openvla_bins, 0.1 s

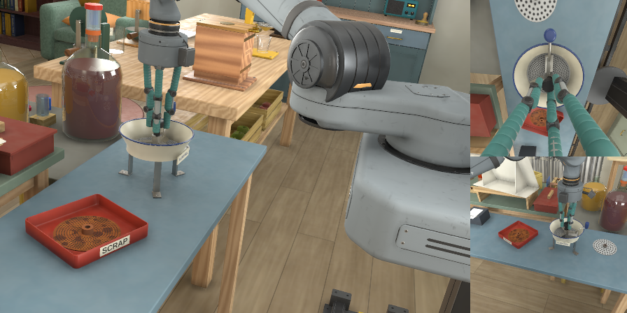R -171 -74 1160, -12 91 39, 85 -11 51, 26. Camera 550, 12 -91 -39

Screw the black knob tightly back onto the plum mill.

128 128 128 128 125 127 83
